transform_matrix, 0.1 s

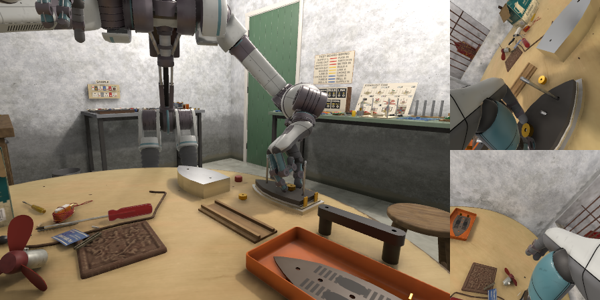R 613 -211 422, 0 0 -100, 100 0 0, 119, tips 21 -14 152, 30 130 154, 6 130 155. L 619 293 52, 32 10 -94, -29 96 1, 15, tips 21 -33 153, 23 -82 154, 9 -55 83. Base. Camera 1236 -54 291, -95 25 -21, 25 97 0
right matrix: -0.002 1.000 -0.002 0.613 1.000 0.002 -0.001 -0.211 -0.001 -0.002 -1.000 0.422; gripper: 0.119; thumb: 0.021 -0.014 0.152; index: 0.030 0.130 0.154; middle: 0.006 0.130 0.155
left matrix: -0.903 -0.293 0.316 0.619 -0.275 0.956 0.102 0.293 -0.332 0.005 -0.943 0.052; gripper: 0.015; thumb: 0.021 -0.033 0.153; index: 0.023 -0.082 0.154; middle: 0.009 -0.055 0.083
base: 0.000 0.000 0.000

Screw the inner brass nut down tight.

right matrix: -0.001 1.000 -0.001 0.612 1.000 0.001 -0.002 -0.212 -0.002 -0.001 -1.000 0.422
left matrix: -0.734 -0.625 0.265 0.620 -0.586 0.781 0.216 0.293 -0.342 0.003 -0.940 0.054; gripper: 0.016; index: 0.023 -0.083 0.154; middle: 0.009 -0.055 0.087
